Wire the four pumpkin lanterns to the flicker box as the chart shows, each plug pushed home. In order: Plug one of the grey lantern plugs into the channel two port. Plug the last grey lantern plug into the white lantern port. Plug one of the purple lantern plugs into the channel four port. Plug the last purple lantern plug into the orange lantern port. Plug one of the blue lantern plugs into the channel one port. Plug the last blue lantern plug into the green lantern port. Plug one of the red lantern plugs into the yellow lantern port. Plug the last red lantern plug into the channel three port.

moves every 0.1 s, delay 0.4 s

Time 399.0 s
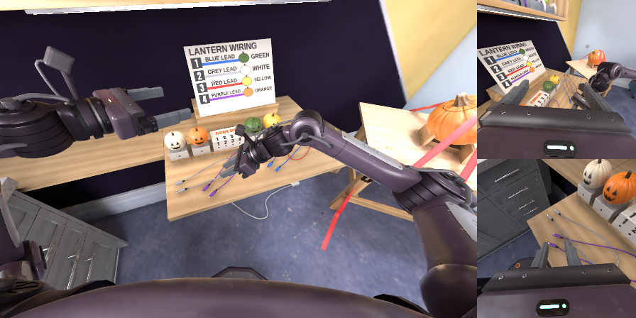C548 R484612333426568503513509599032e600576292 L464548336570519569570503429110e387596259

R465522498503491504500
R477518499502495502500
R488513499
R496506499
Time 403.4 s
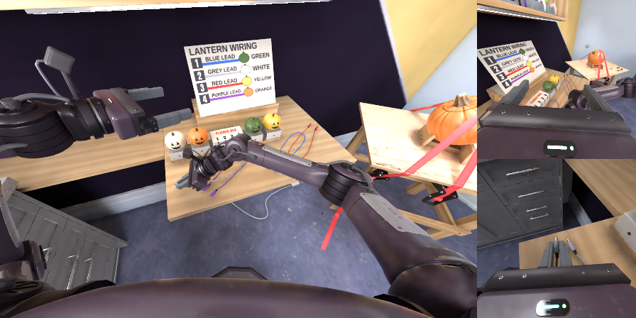C548 R444631331422561490488500599011e565584303 L464548336570519569570503429110e387596259

R520490517500518501500
R520492516500518501500
R520492517500518500500
R520494517500518500500
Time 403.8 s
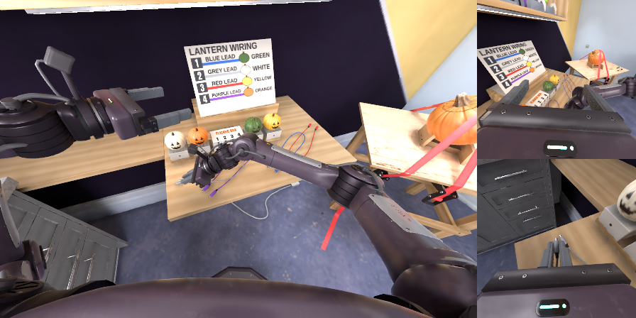C548 R449628336421562502502500600011e571585302 L464548336570519569570503429110e387596259

R521495517500518500500
R522497517501518500500
R522498517501518500500
R523499517500518500500
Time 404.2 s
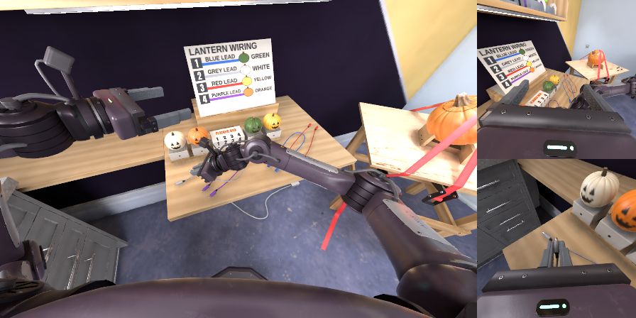C548 R458624345425561525532500595011e581587298 L464548336570519569570503429110e387596259

R524500518500518500500
R523503518500518500500
R523504518500518500500
R522504516500518500500
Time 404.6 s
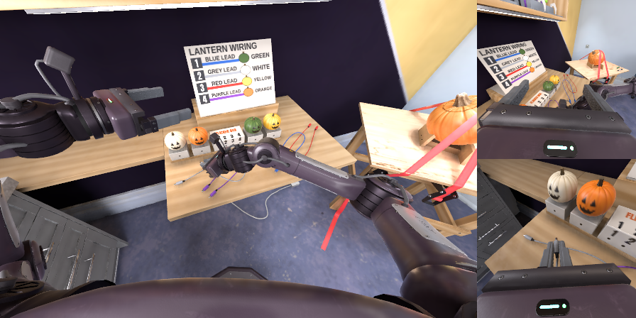C548 R468623353435561545557500582011e585588295 L464548336570519569570503429110e387596259

R521506515501518500500
R520509515501518500500
R520510514500517500500
R516508513500515500500
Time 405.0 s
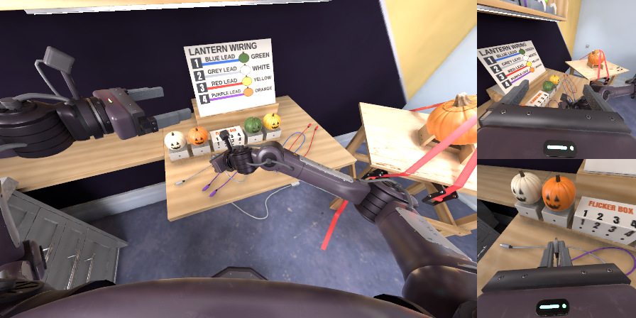C548 R478624362450561561577501563011e587590294 L464548336570519569570503429110e387596259

R511506513500512500500
R506505514500507499500
R501503515
R498501515
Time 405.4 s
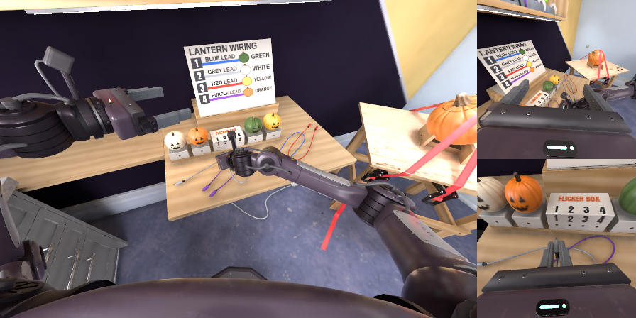C548 R485628368465561571590500543011e586592293 L464548336570519569570503429110e387596259

R497500513
R498499507
hold
R501499499
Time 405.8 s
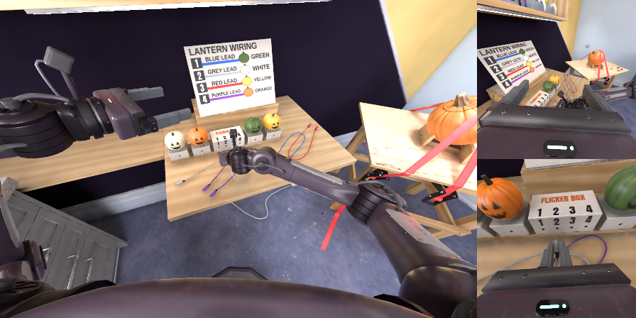C548 R488631375475562575595500533011e581592295 L464548336570519569570503429110e387596259

hold
hold
R501500502
R502500504
